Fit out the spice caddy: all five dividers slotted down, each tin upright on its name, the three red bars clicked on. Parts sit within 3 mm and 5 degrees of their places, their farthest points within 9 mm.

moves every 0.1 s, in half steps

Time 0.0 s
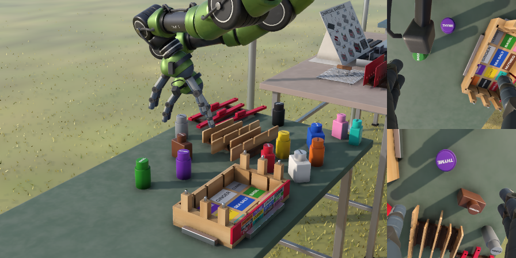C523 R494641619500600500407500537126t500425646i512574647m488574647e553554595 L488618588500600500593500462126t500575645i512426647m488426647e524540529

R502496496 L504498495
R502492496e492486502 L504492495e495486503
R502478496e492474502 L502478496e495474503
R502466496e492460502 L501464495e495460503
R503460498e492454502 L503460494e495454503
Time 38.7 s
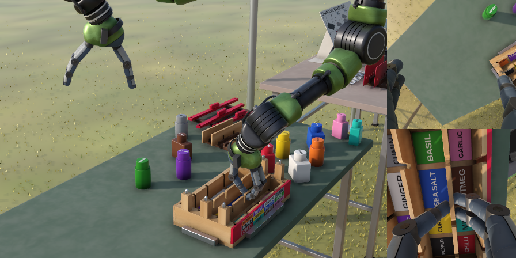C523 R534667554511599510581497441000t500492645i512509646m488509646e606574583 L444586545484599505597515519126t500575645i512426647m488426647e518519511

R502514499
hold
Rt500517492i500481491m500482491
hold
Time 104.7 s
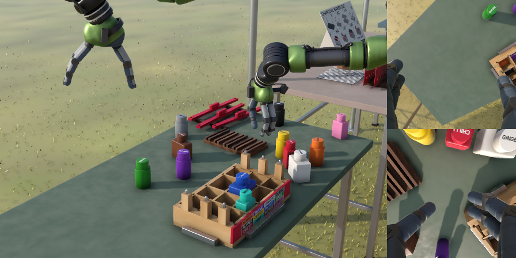C523 R549647621500600497537497407044t500469645i512531647m488530647e639573589 L444586545484599505597515519126t500575645i512426647m488426647e518519511

R548500646504570500500
R548500646504570500500
R549500647503570498500
R548498648503570498500
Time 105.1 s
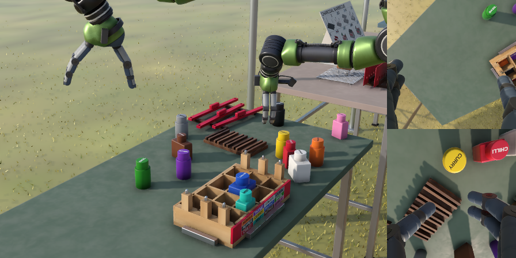C523 R557647647499600498496498400044t500469645i512531647m488530647e631574586 L444586545484599505597515519126t500575645i512426647m488426647e518519511

R548498648503568498500
R547498647503566498500
R548500646503562498500
R548498648503560498500
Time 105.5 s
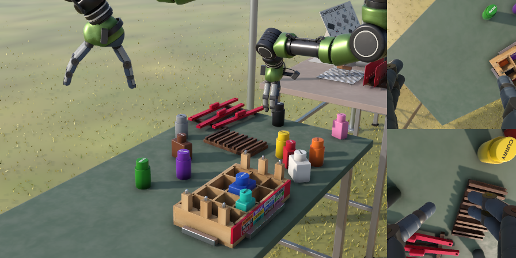C523 R565647672499600498458498409044t500469645i512531647m488530647e619575593 L444586545484599505597515519126t500575645i512426647m488426647e518519511

R548498648503556498500
R547498647502554499500
R546498638502546499500
R541496625502538499500
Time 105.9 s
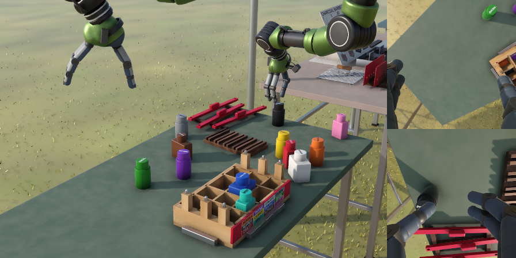C523 R572648694499600499435498424044t500469645i512531647m488530647e608573610 L444586545484599505597515519126t500575645i512426647m488426647e518519511

R533496596502528499500
R524494569502520499500
R515496538
hold
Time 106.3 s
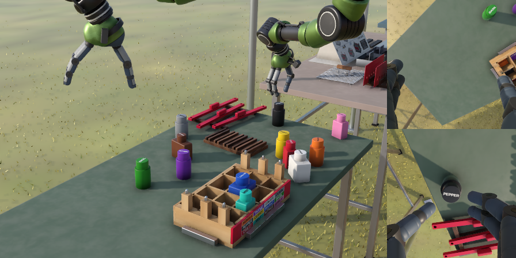C523 R576647708499600499425499434044t500469645i512531647m488530647e603569623 L444586545484599505597515519126t500575645i512426647m488426647e518519511

hold
R502496499502500499500
hold
hold
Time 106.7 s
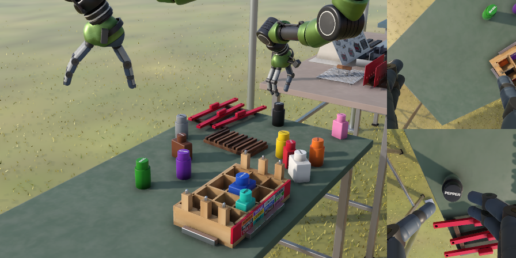C523 R577647709500600500425500434044t500469645i512531647m488530647e603568624 L444586545484599505597515519126t500575645i512426647m488426647e518519511

R501520497
R500542496
R501562495
R501566497
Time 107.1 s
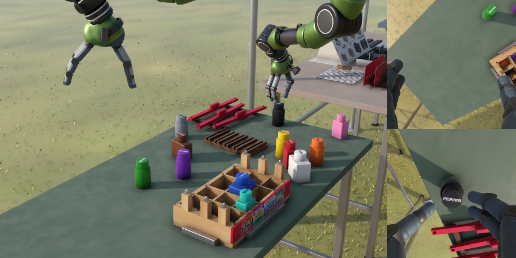C523 R576655709500600500425500434044t500469645i512531647m488530647e602568625 L444586545484599505597515519126t500575645i512426647m488426647e518519511

R501556497
R502540496
R502520496
R502508496
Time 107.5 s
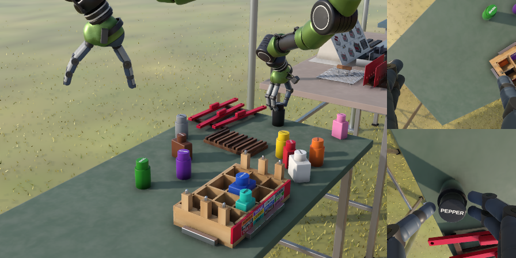C523 R576662709500600500425500434044t500469645i512531647m488530647e600566629 L444586545484599505597515519126t500575645i512426647m488426647e518519511

hold
hold
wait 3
Rt500505500i500494500m500495500
hold
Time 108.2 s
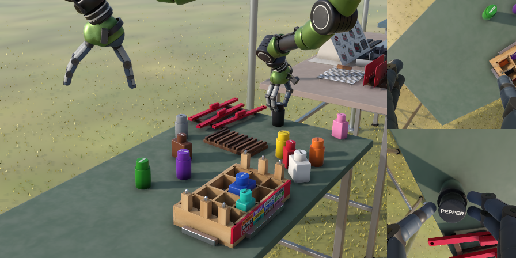C523 R576662709500600500425500434040t500471645i512528647m488528647e600565630 L444586545484599505597515519126t500575645i512426647m488426647e518519511

Ri500494500m500495500
Rt500504500i500494500m500495500
Rt500504500i500494500m500495500
Rt500504500i500494500m500495500
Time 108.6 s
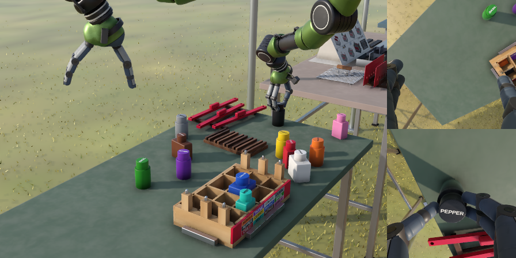C523 R576662709500600500425500434031t500475645i512523647m488523647e600565630 L444586545484599505597515519126t500575645i512426647m488426647e518519511

Rt500501500i500499500m500499500
Rt500508498i500493498m500494498
Rt500516494i500488495m500488496
Rt500522491i500483493m500484494
R501486497t500520492
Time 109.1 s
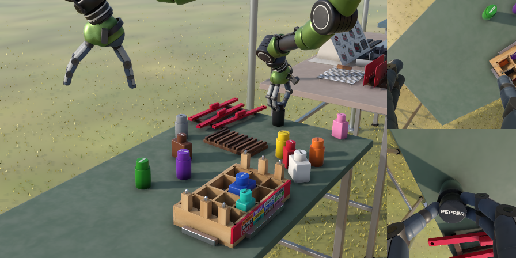C523 R576662709500600500425500434027t500477645i512521646m488522646e600565630 L444586545484599505597515519126t500575645i512426647m488426647e518519511

R501468497t500520492i500483494m500483494
R498442489503504501500
R494416474506510503500
R485400446512518505500
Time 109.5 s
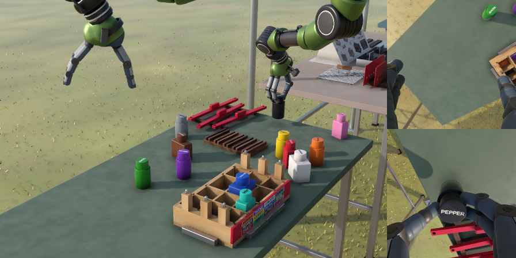C523 R576654708499600501423500436026t500478644i512521646m488522646e602568624 L444586545484599505597515519126t500575645i512426647m488426647e518519511

R473398414514522508500
R462412388513526511500
R456430370513530514500
R453448361512532516500
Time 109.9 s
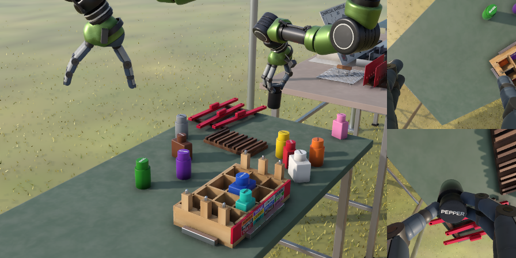C523 R569638688494599512413500450026t500478644i512521646m488522646e609574607 L444586545484599505597515519126t500575645i512426647m488426647e518519511

R452462354509534520500
R451474353506536522500
R451482353504536526500
R451488353500538528500
